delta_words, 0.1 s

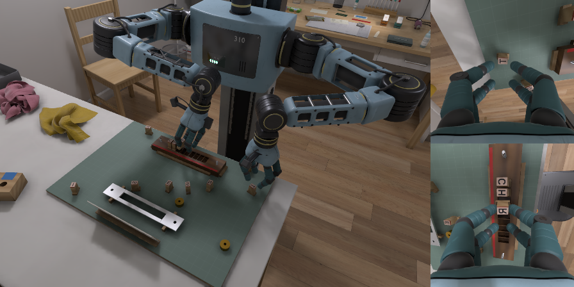R -67 592 662, -26 96 -6, 45 17 88, 16, tips 19 -15 131, 19 17 131, -19 16 130, -19 -14 131. L 142 596 532, 0 100 0, -77 0 64, 24, tips 19 20 131, 19 -20 131, -19 -20 131, -19 20 131. Base. Camera 659, 2 66 75, 100 -4 0

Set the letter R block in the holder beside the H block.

R left 4 down 6 away 2 tipleft 1 close 3t500501500i500498499m500500500r500500500 L right 0 close 1t500500500i500500500m500500500r500500500 B500500500
